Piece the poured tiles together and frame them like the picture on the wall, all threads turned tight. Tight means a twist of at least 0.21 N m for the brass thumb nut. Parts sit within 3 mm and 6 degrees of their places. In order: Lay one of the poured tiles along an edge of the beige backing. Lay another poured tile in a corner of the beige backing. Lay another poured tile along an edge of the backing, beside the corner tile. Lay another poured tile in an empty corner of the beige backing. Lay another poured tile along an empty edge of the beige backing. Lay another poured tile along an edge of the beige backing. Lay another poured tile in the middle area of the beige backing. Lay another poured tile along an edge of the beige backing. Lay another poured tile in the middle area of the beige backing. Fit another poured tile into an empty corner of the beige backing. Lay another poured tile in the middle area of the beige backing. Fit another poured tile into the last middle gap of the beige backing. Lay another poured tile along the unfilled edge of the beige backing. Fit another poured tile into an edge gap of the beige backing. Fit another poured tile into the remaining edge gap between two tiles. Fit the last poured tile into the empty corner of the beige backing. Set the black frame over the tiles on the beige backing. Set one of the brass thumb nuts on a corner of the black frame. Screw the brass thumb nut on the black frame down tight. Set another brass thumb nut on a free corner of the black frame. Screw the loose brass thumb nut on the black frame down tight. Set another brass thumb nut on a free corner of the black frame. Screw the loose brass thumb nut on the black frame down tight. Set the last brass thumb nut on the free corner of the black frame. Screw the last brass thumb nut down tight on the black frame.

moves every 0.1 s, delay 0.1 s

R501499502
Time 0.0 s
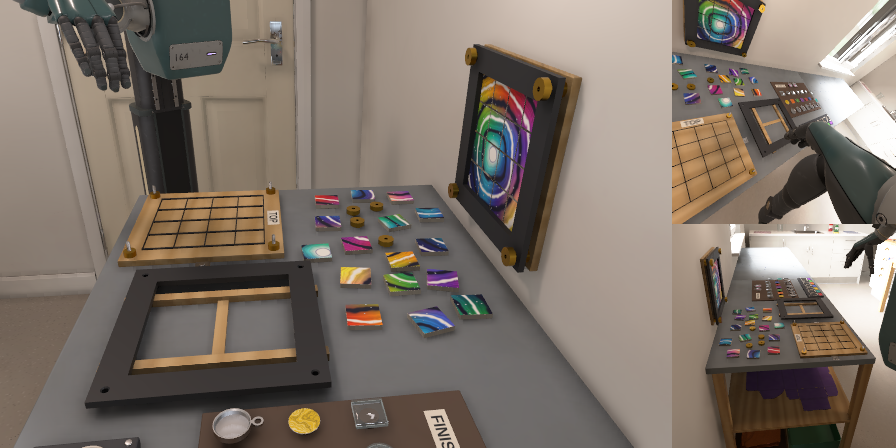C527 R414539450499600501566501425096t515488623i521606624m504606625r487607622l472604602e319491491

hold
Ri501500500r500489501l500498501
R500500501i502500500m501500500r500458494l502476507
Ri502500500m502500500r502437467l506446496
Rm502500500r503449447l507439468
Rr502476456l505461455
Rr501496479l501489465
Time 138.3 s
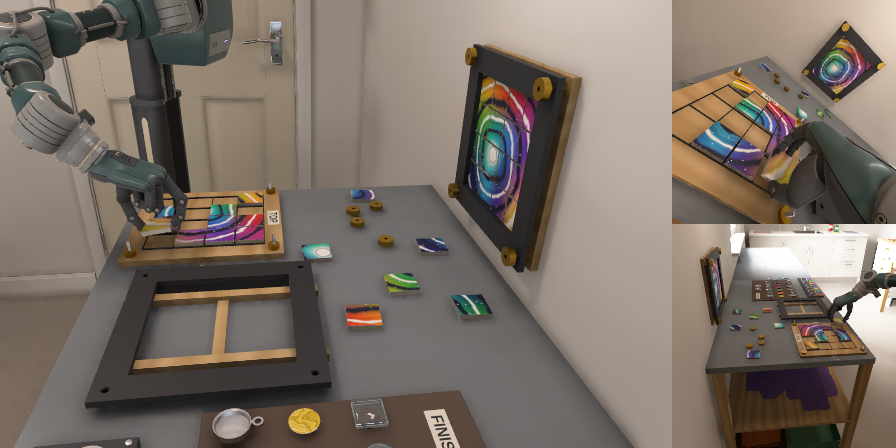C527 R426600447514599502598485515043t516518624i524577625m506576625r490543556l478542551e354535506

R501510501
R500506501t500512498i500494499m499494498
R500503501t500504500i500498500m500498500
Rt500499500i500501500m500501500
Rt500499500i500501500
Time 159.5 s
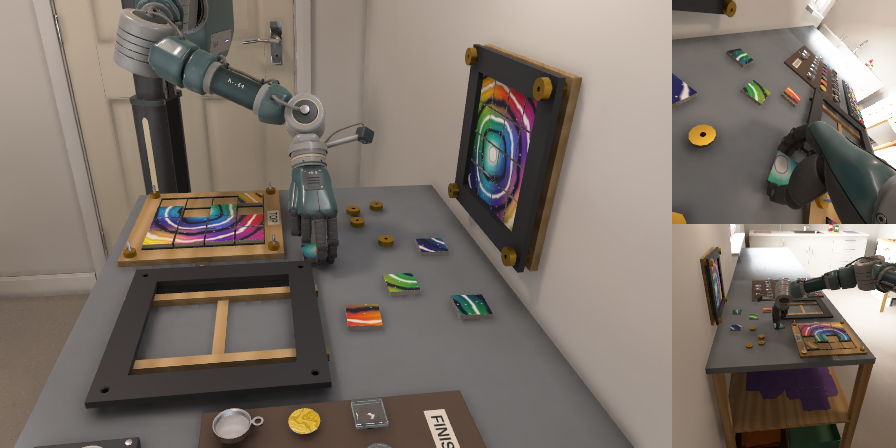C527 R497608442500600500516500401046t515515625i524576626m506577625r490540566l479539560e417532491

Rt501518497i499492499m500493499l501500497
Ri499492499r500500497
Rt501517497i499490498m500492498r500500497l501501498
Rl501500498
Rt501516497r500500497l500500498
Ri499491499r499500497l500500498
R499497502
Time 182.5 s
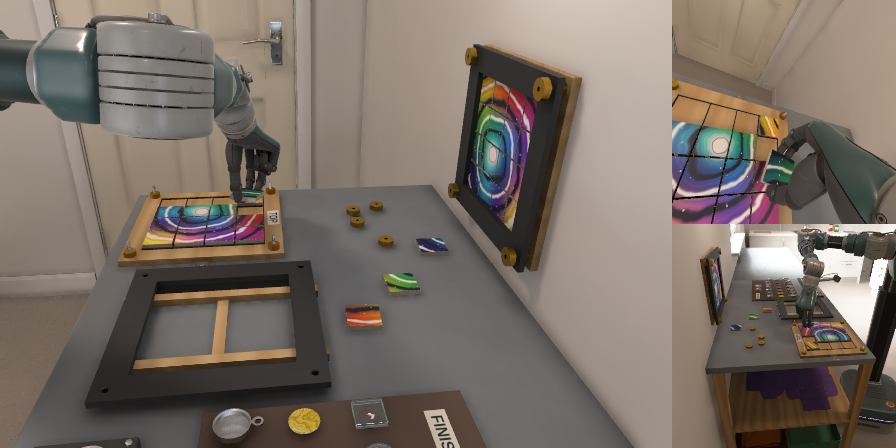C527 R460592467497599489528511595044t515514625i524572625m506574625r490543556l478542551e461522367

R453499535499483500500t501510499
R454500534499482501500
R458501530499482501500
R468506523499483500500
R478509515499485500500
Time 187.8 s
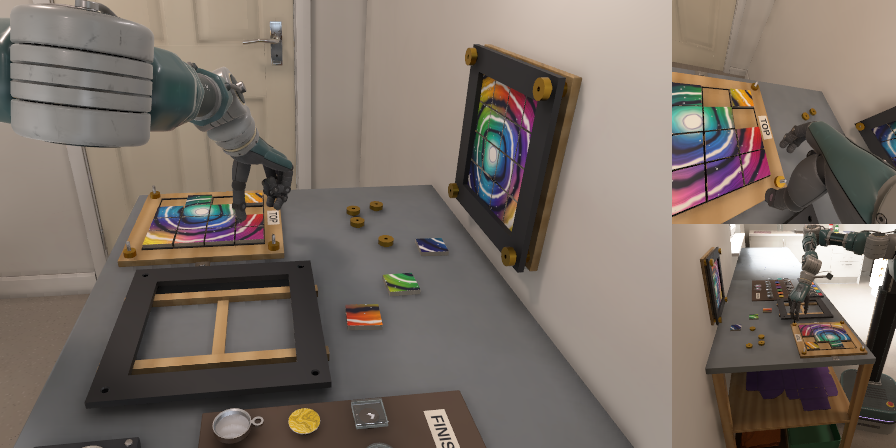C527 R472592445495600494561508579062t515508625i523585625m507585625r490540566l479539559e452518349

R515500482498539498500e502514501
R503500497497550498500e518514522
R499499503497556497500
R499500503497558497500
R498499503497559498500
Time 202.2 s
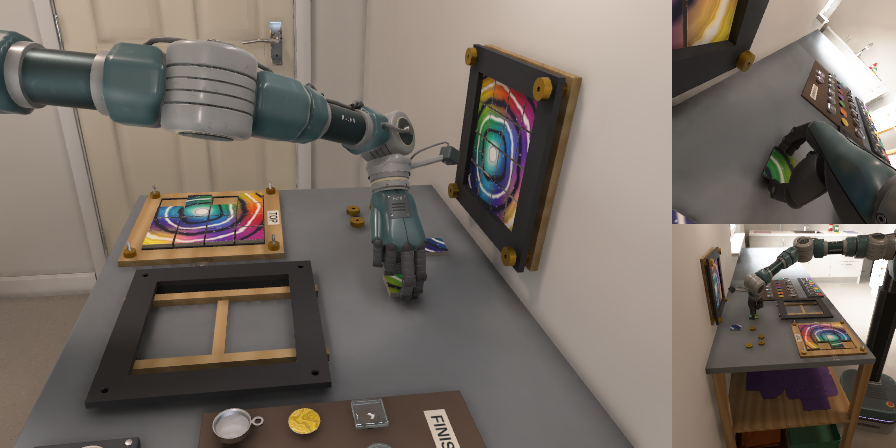C527 R529608418500600500515500401043t516519624i523578625m506578624r490540562l479539556e466530391

Rt500515498m500492499r500500497l500500498
Ri500491499l500500498
hold
Rt501516497i499492499r500501498l500501498
R498493501501498500500t501514497i499493499
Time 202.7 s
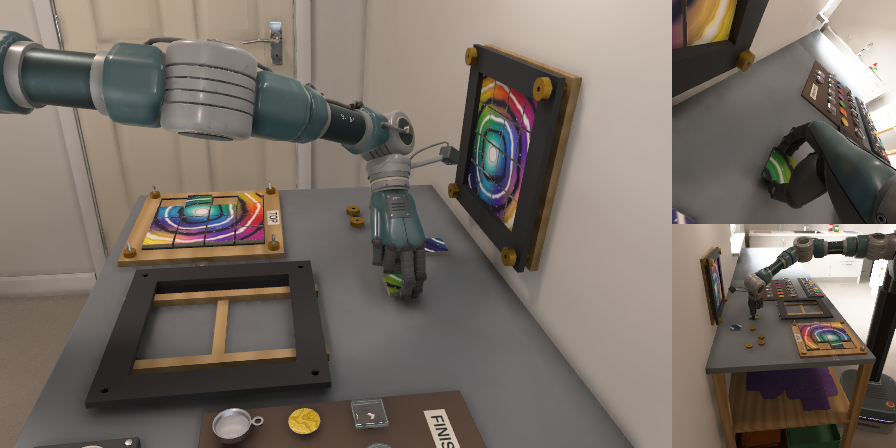C527 R529608418500600500515500401043t515518624i524576625m507577625r490540558l479540553e466530391

R498481501501494500500t501513498m499493499
R492467505501489500500t501512498r499501499l500501499
R482459512502484500500t501513498m500494499
R480465515502473499500r500502499
R488480509501458499500
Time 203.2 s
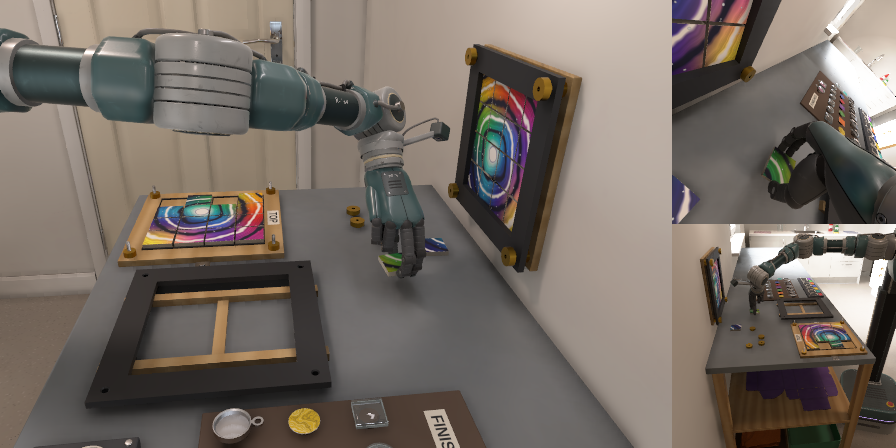C527 R526598421499600501529501404043t515518624i524576625m506577625r490541556l478541551e466526383

R496494502500446499500i500494499
R499499499500442498500t501512498e483485454
R498500499501441498500
R498499500501440498500
R499499499501443498500e480489465
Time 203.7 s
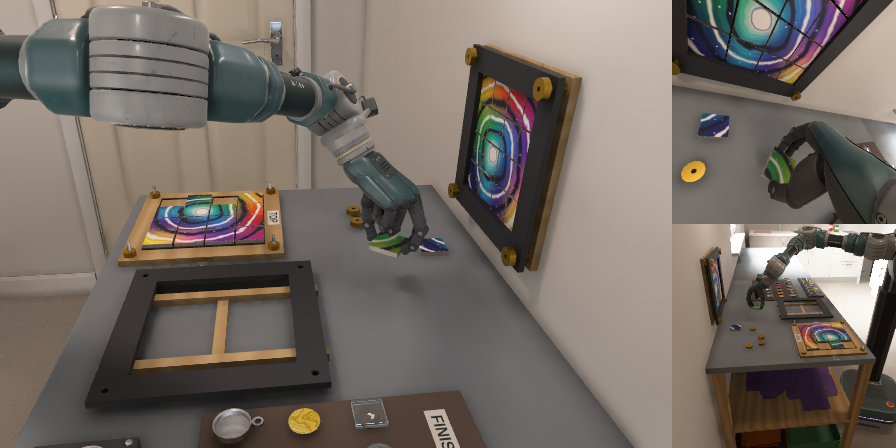C527 R523593423499600502592502460043t515518624i524576625m507577625r490543556l478542551e459519363

R499499499501447499500e485488477
R496499502501453499500e491479491
R483497515499463499500e497477502
R468496530498473500500
R456497540498478502500
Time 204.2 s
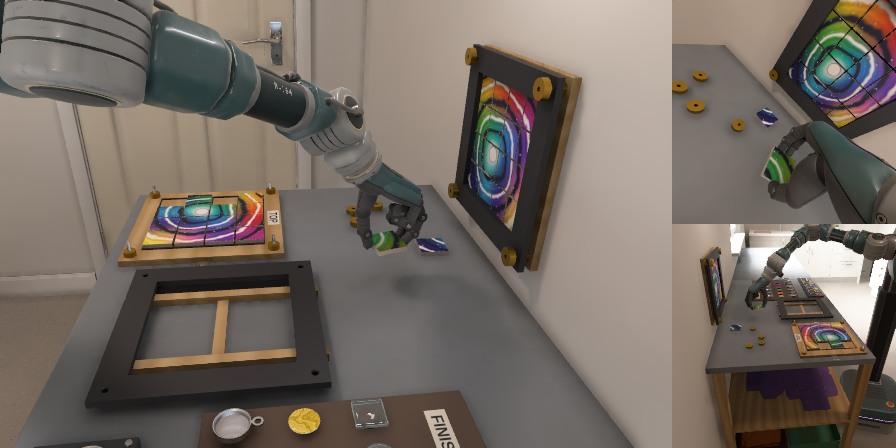C527 R520593424499600501590501544043t515518624i524576625m507577625r490543556l478542551e452509353

R454498541498480502500
R454499540499480502500
R455500539499480501500
R454500540499480501500
R454500540498480501500
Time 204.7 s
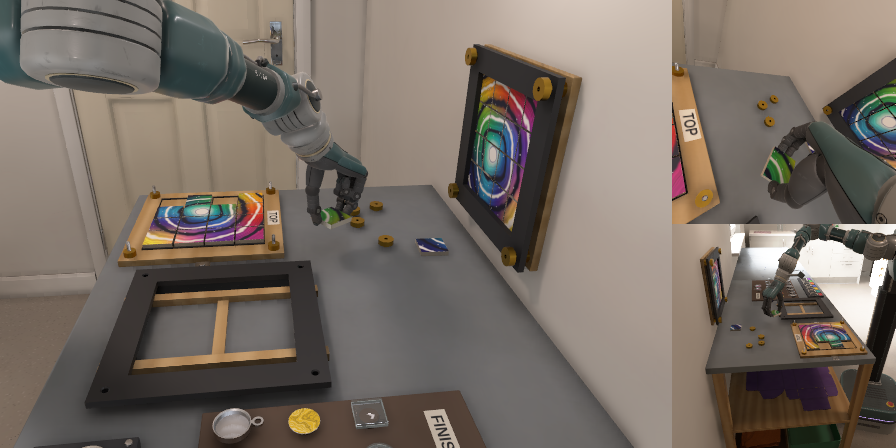C527 R498592444497600497568505573043t515518624i524576625m507577625r490543556l478542551e455509356

R454500540498480501500
R454499540498480501500
R454499539499480501500
R454499539499479501500
R454500539498479501500
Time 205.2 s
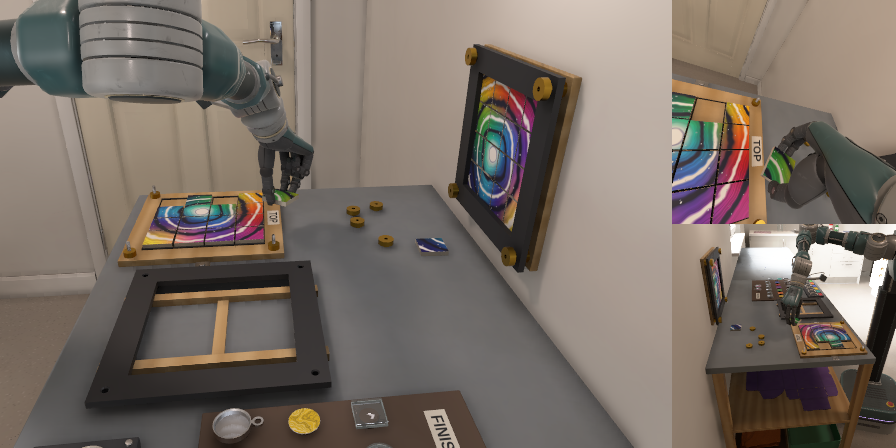C527 R475592463497600492539508592043t515518624i524576625m507577625r490543556l478542551e460515366

R454500539498480501500
R455499539498480501500
R458499536498480500500
R466504528498480500500
R475509519499481500500
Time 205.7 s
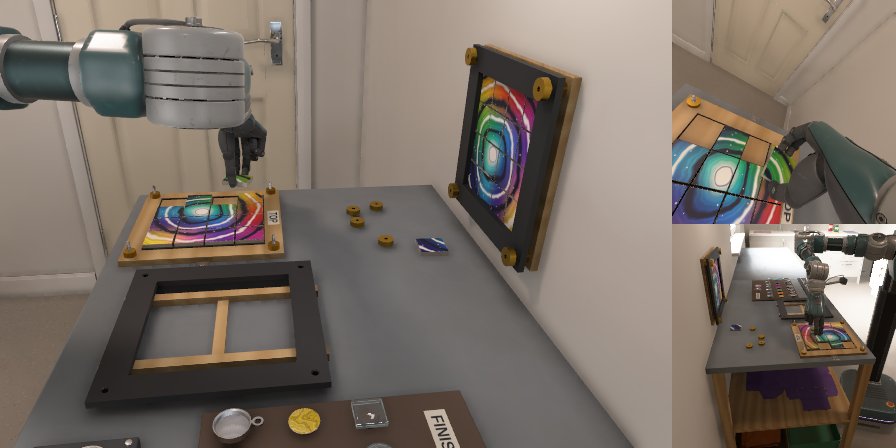C527 R453592482499599488504512599043t515518624i524576625m507577625r490543556l478542551e466525384

R487508509500488500500t502512498m499493498
R494503503500495500500
hold
hold
Rt501514498
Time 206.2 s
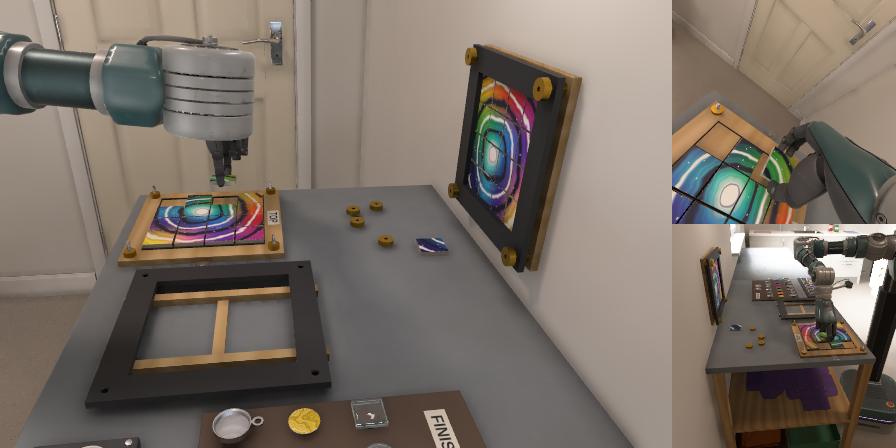C527 R446594487502599486486514598043t516518624i524576625m506576625r490543556l478542551e466530391

R500505499
R500515499500498500500
R499522498
R498520499500498499500
R498515499
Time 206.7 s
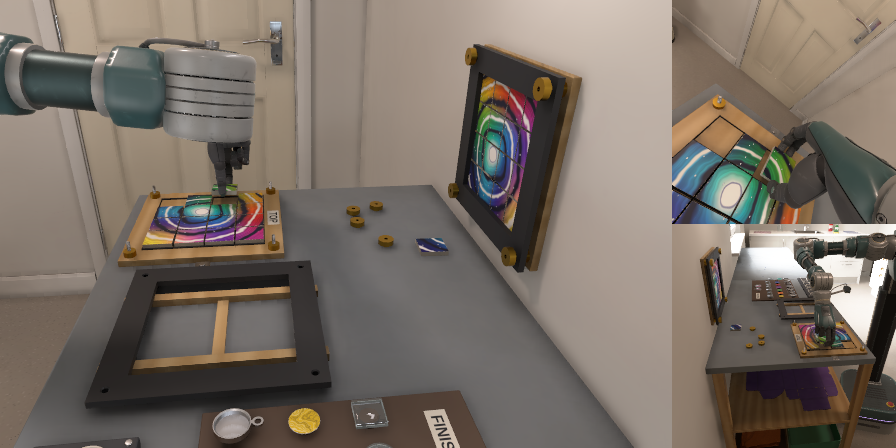C527 R447601487502599486484514598043t517518624i524577625m506576625r490543556l478542551e466531391

R498509500t500513497
R499505499t500507499i499497500m500497499
R499502499t501500500i500500501m500499500
Rt500499500i500501500m500501500
Rt500498500i500501500m500502500
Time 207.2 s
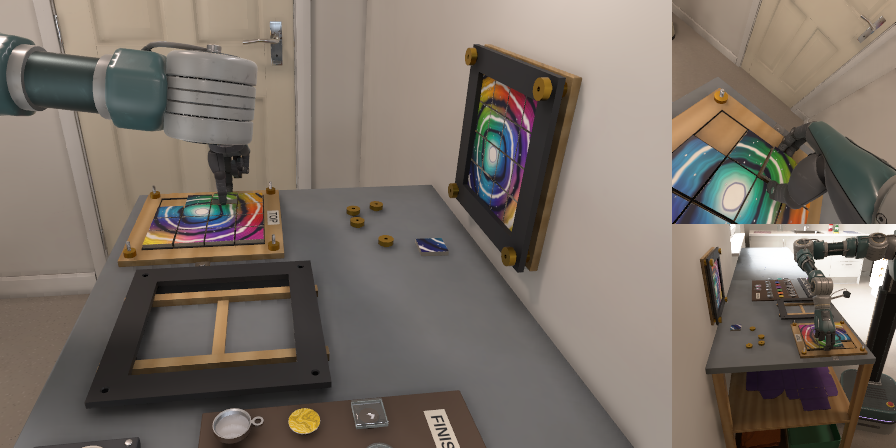C527 R446604487503599486484514598045t517517624i524578626m506577625r490543556l478542551e466532392

Rt500498500i500502499m500502500
Rt500497500i500503500m500503500
Rt499494500i500505500m500504500r500500503l500499503
Ri500503500r500499504
Rt499497500r500498507l501498506
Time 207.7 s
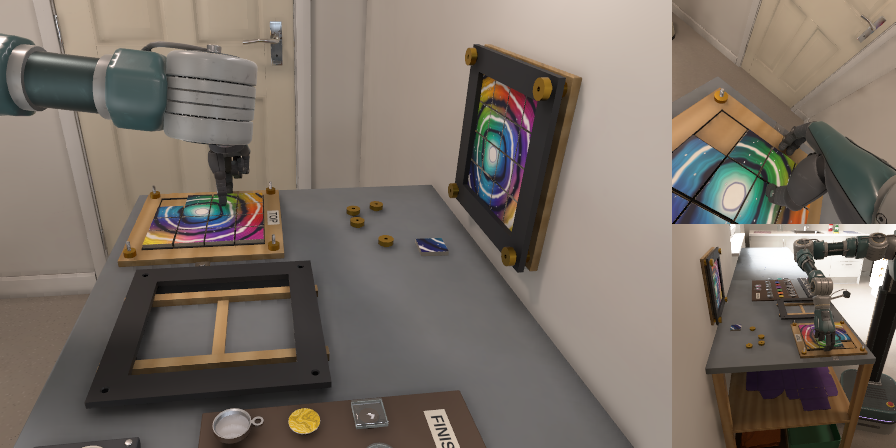C527 R446604487503599486484514598054t516512624i524580625m506581625r490543557l478541552e466532392

Rt499500500i500502500l500499503
Rr499500504
Ri500502500r500500502l500500502
Rr500500502
Ri500503500
Ri500502501r500500502l500500502
R499498500500501500500t500498500i500505501m500503500r500499501
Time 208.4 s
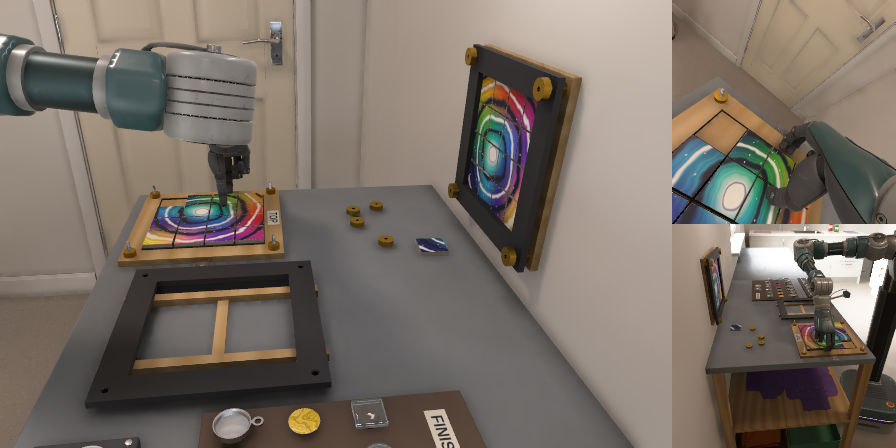C527 R446604487503599487484514598056t515511624i524582625m506582625r490541565l478539558e466532392

R500488499500504500500t500492500i500512500m500508500l501500501
R503477498501508500500t500487500i500518499m500513500l501500501
R512469493501513500500i500510499
R523470488501517500500i500502500
R535479483502520500500
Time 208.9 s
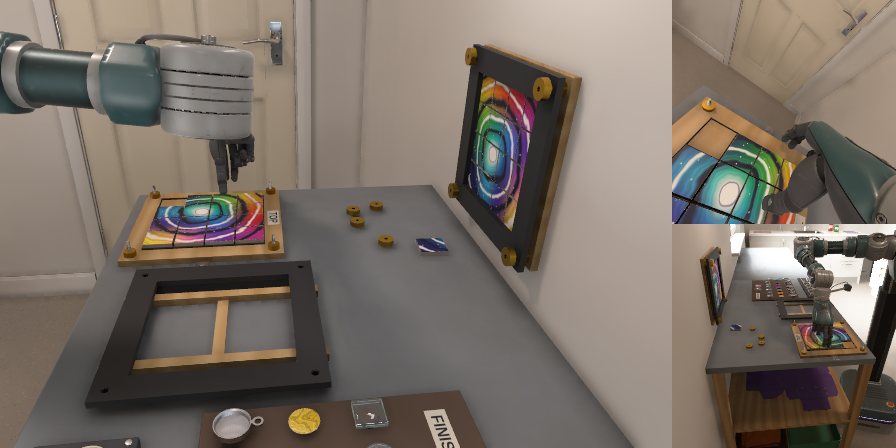C527 R450596486501599487497513599082t515499624i524598625m506595625r490540566l479539560e466529389

R542491480502521500500
R545498478502521500500
R546500478501521500500e496491480
R545500479501520499500
R545499479502520499500
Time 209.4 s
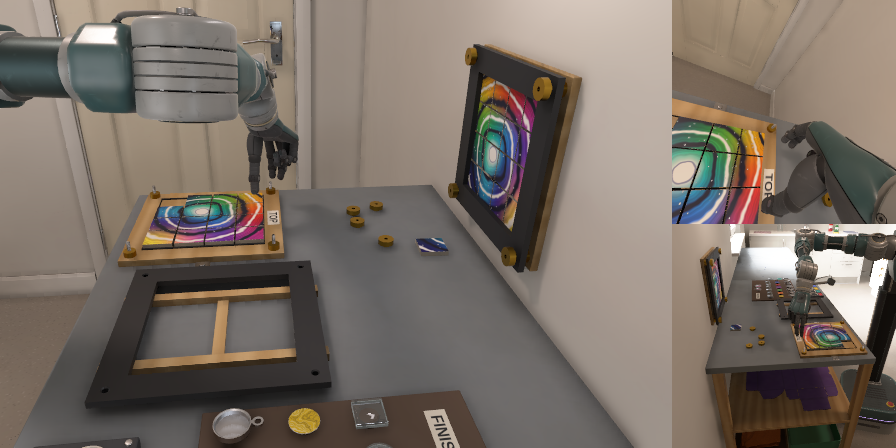C527 R472592476496599491533510594083t515498624i524596626m506596625r490540566l479539560e464522378

R545499478502521499500
R545499478501521499500
R545499479501521499500
R545500479501520498500
R545500478501520498500
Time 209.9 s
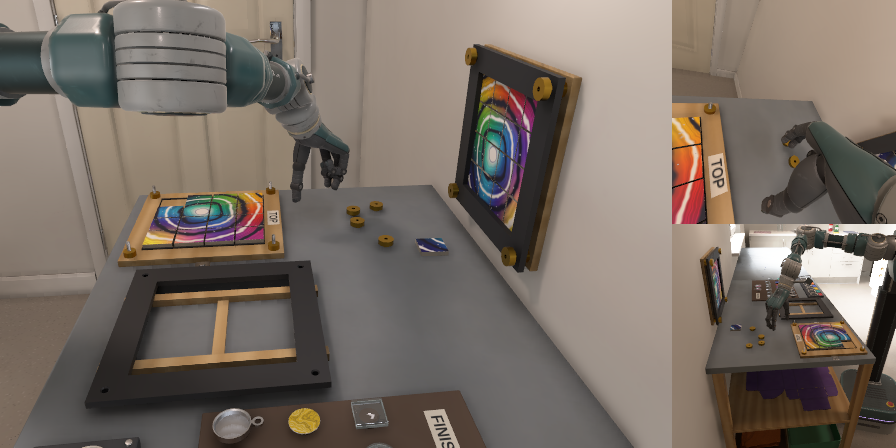C527 R495592467495600495564507577083t515498624i524596626m506596625r490540566l479539560e463519373

R545499478501521498500
R545499479501521499500
R544499479501521498500
R544500479501520498500
R544499479501520498500
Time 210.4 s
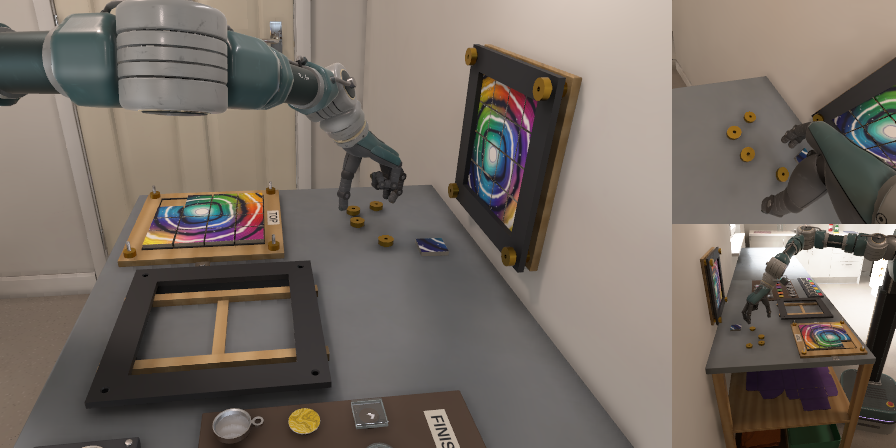C527 R519592457496600498587504549083t515498624i524596626m506596625r490540566l479539560e463519373

R542499480501521498500
R538500482500521498500
R529505485500521498500
R519509490500519498500
R509507495500512498500
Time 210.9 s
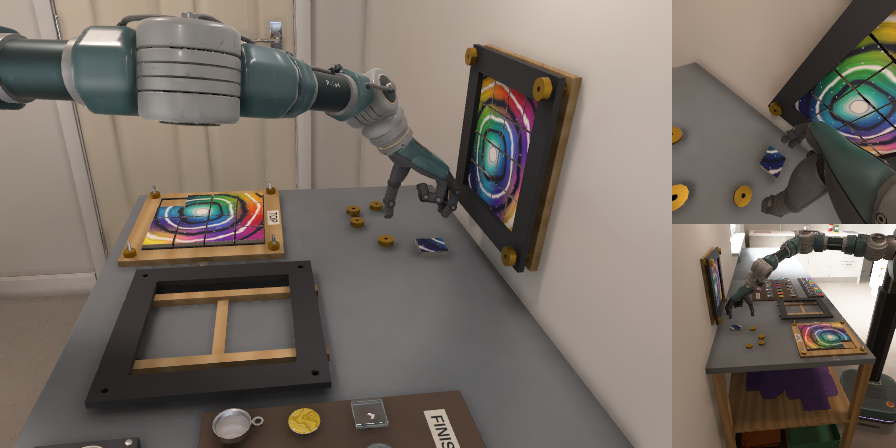C527 R538594448498600500599502516083t515498624i524596626m506596625r490540566l479539560e465523379

R502502498500505499500
hold
hold
hold
hold
R501511500
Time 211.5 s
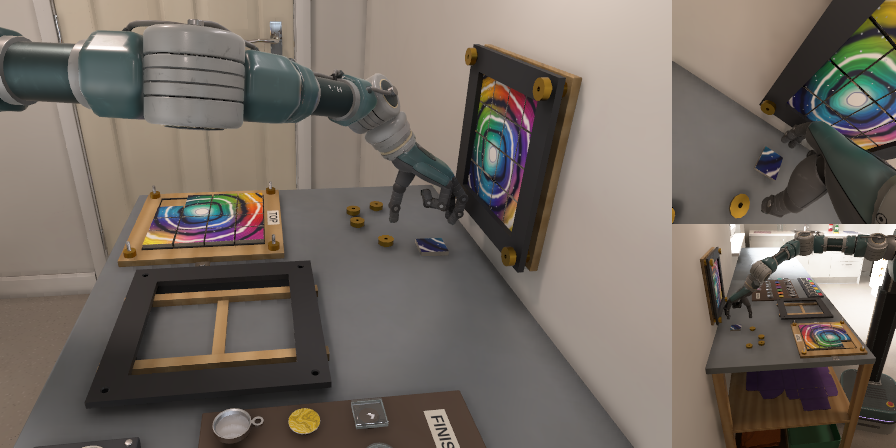C527 R540595448499600500600501508083t515498624i524596626m506596625r490540566l479539560e465524381

R503523500500500499500
R504527500
R504522500
R502515499
R500511499
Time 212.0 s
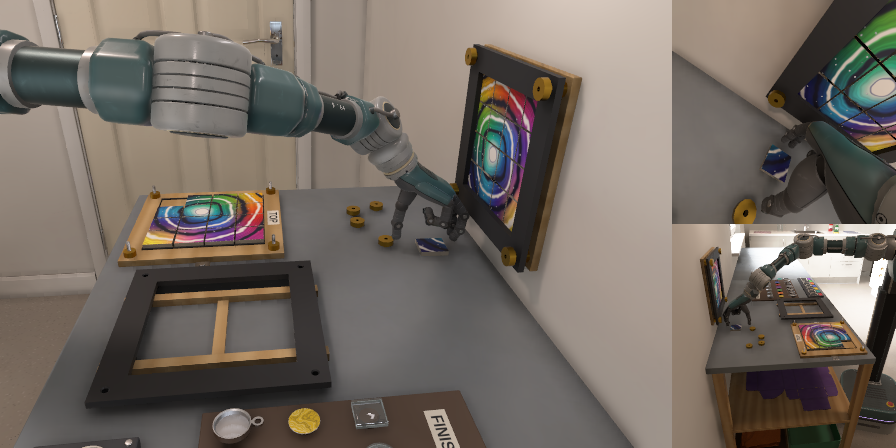C527 R542604448500600500600500508083t515498624i524596626m506596625r490540566l479539560e466528385

R499507499
R499506499
R498504499
hold
hold
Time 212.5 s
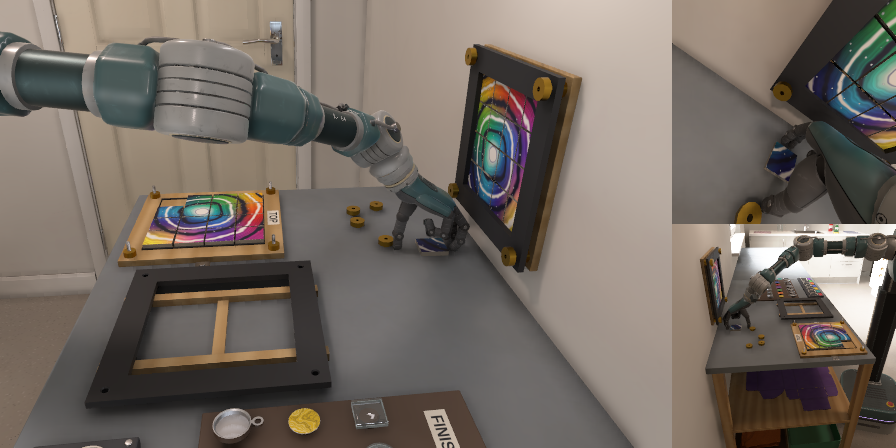C527 R542609448500600500600500508083t515498624i524596626m506595625r490540566l479539560e466529386

Rt500503500i500498500m500496501
Rt500509500i500492500m500491501
Rt500512500i500489500m500487500
R498501500t500512500i500489500m500488500
Rt500512500i500489500m500488500
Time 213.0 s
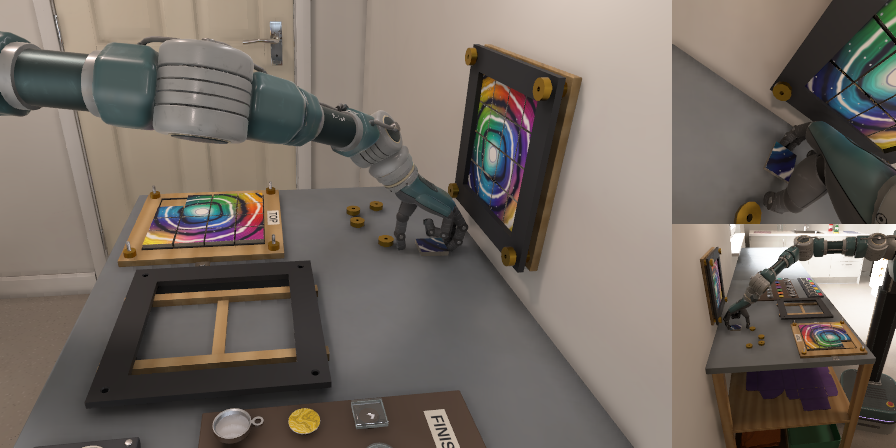C527 R542608448501600500600499508067t515505624i524587626m506587625r490540566l479539560e466529386

Rt500512500i500489500m500489500
Rt500511500i500495500m500495500
Rt500503500i500496500m500495500
Rt500503500i500498500
Rt500504500
Rt500504500m500499500
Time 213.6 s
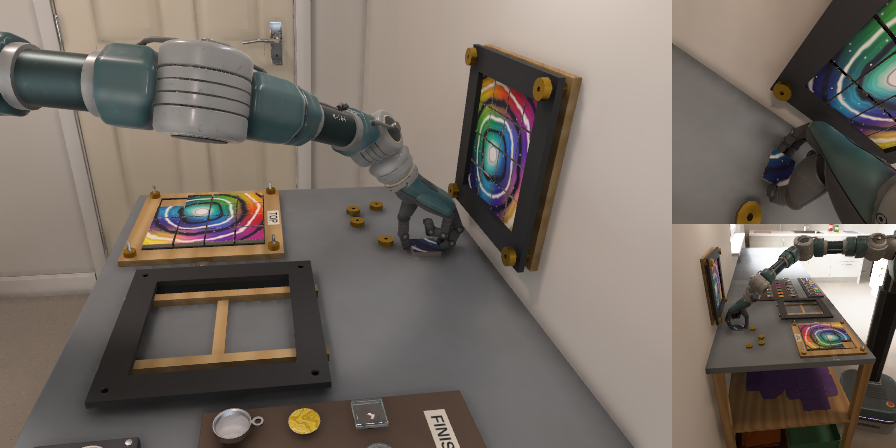C527 R542608448500600500600500508047t515514624i524575626m506576625r490540566l479539560e466529386

Rt500511499i500495499m500496499r500501498l500500498
Rt501517497i499492498m500493498r500500497
Rt501519497m500493498r500500497l501500497
Rt502519497i499492499m500492498r500500497
Rt501518497r500500497l501500498
Rt501517498r500500497l500500498
Rt501516498m499494499r500500497l500500498
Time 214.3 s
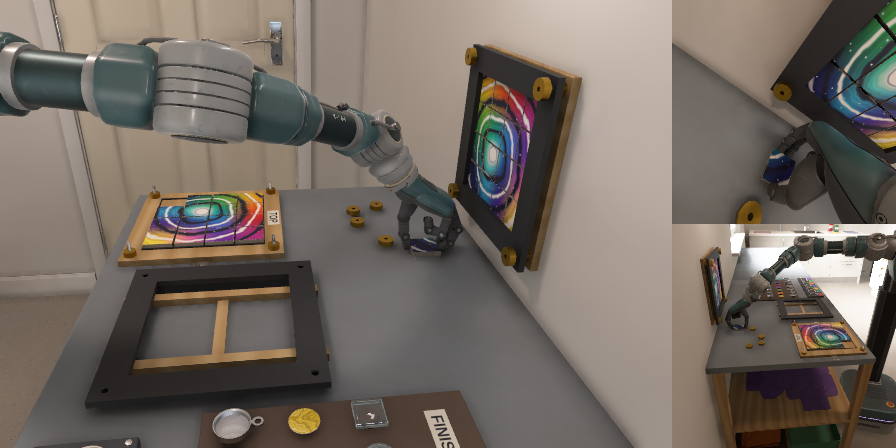C527 R542608448500600500600500508043t515515624i524573625m507574625r490540562l479539556e466530386

Rt501515498i499493499r500500497l500500498
Rt501513498i500494499m500495499l500501498
R498495499t501512498i500495499m500496499r500501498l500501498
R497484499500502499500t501511499l500501498
R492471498500506498500
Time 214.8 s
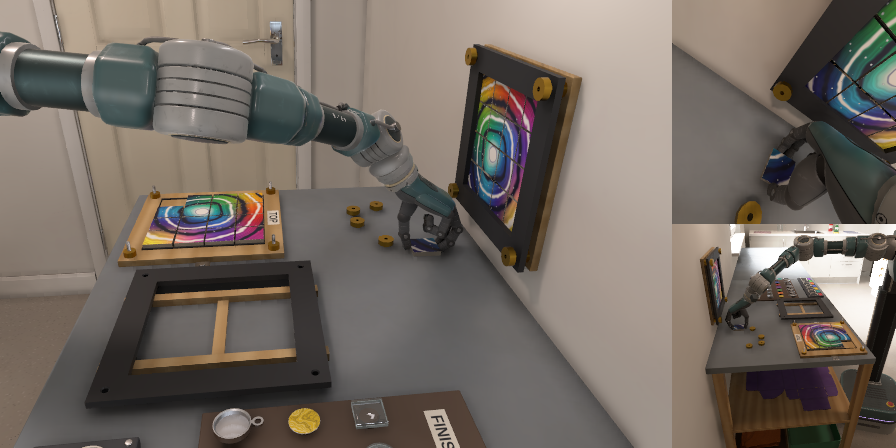C527 R542608448500600500600500508043t515515624i524573625m506574625r491540558l479540553e466529386

R482461497500510497500r499501499l500501499
R469463495500511497500l500501499
R457474493500512497500
R449487492500512498500r500501499
R446496492500513498500
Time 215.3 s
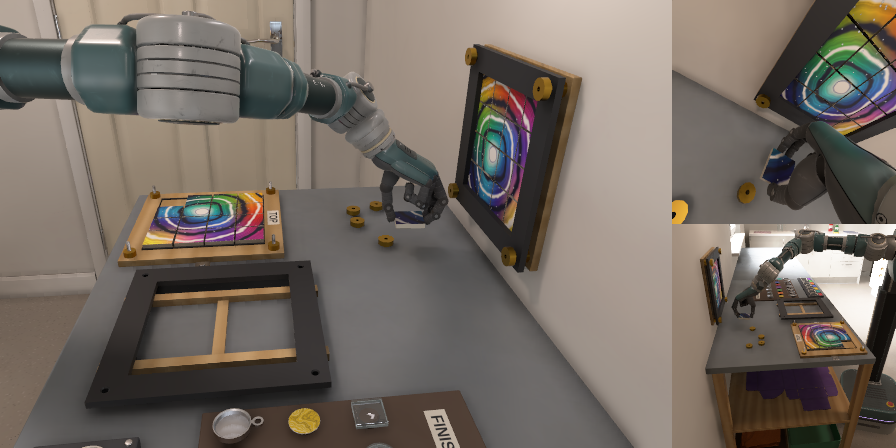C527 R532593446505600500600495493044t515515624i524574625m506574625r490541557l478542551e464521377

R445500492499513498500
R444501492499512498500
R444501491499512498500
R444501491499513499500
R445502491499513499500
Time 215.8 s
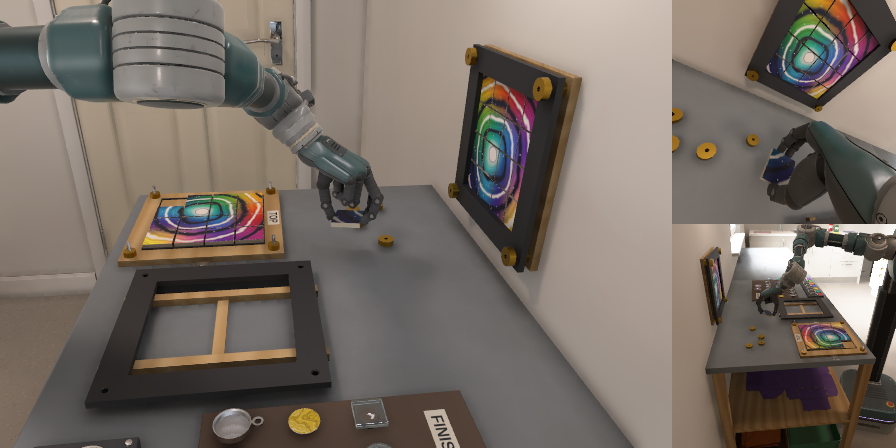C527 R505592442510600498595490472044t515515624i524574625m506574625r490542556l478542551e462516372

R447502492499513499500
R453502493498512498500
R461501495498512498500
R473501496498510499500
hold
